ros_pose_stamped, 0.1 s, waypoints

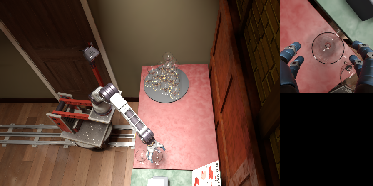R 893 -326 142, 22 -12 -97, -50 -87 -1, 111, tips 18 -64 147, 18 63 147, -18 63 147, -18 -63 147. Base. Camera 1168 -876 1852, -27 50 -82, 95 28 -13
pose: {position: {x: 0.8933, y: -0.3260, z: 0.1419}, orientation: {x: 0.958, y: -0.255, z: 0.124, w: 0.030}}
gripper: {position: 0.1109}
thumb: {thumb_x: 0.0184, thumb_y: -0.0636, thumb_z: 0.1468}
index: {index_x: 0.0184, index_y: 0.0633, index_z: 0.1468}
middle: {middle_x: -0.0184, middle_y: 0.0627, middle_z: 0.1471}
ring: {ring_x: -0.0184, ring_y: -0.0629, ring_z: 0.1471}
base: {forward: 0.0000, left: 0.0000, turn_left: 0.000}

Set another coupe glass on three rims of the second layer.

pose: {position: {x: 0.8944, y: -0.3310, z: 0.1397}, orientation: {x: 0.958, y: -0.254, z: 0.126, w: 0.031}}
gripper: {position: 0.1113}
thumb: {thumb_x: 0.0185, thumb_y: -0.0636, thumb_z: 0.1469}
index: {index_x: 0.0184, index_y: 0.0631, index_z: 0.1467}
middle: {middle_x: -0.0184, middle_y: 0.0631, middle_z: 0.1470}
ring: {ring_x: -0.0184, ring_y: -0.0630, ring_z: 0.1470}
base: {forward: 0.0000, left: 0.0002, turn_left: 0.000}
